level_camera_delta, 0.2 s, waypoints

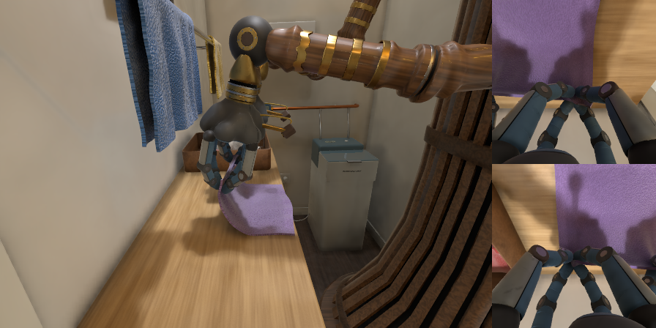R -44 232 650, -26 97 1, -69 -18 -70, 9, tips 0 -16 176, 14 -2 176, -1 13 175, -15 0 176. L -60 232 485, -26 97 0, 68 18 -71, 8, tips 0 16 177, 14 3 176, 0 -11 174, -11 -1 173. Base. Camera 1202, -1 36 93, 100 3 0

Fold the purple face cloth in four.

R500500500500500500491t500506497i488502493m501491495r511500494 L500500501500500500492t500492495i487497492m501510495r508501496 B500500500
